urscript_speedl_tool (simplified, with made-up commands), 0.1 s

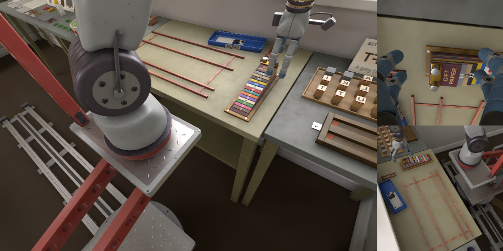R 254 364 518, 1 100 0, -51 1 -86, 107, tips 18 -60 147, 18 63 147, -18 63 147, -18 -63 147. Base. Camera 1225, -9 78 61, 99 11 0

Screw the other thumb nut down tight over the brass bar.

speedl(in_tool([-0.015, 0.029, -0.003, 0.01, -0.01, -1.97]), a=5)
rq_move(64)
set_thumb([0.000, 0.000, 0.000])
set_index([0.000, -0.035, -0.010])
set_middle([0.000, -0.036, -0.009])
set_ring([0.000, 0.034, -0.010])
set_base([0.000, 0.000, 0.00])
